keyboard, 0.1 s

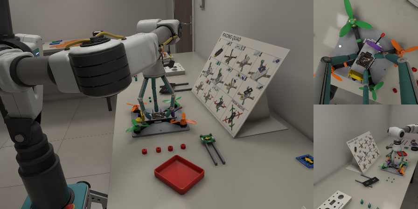R -26 395 769, 1 100 -5, 12 -5 -99, 59, tips 0 -36 199, 31 18 200, -31 18 199. Base. Camera 428, -3 42 91, 100 8 0

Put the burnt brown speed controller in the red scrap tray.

> x3 thumb 0 3 0 index -2 -2 0 middle 2 -1 0
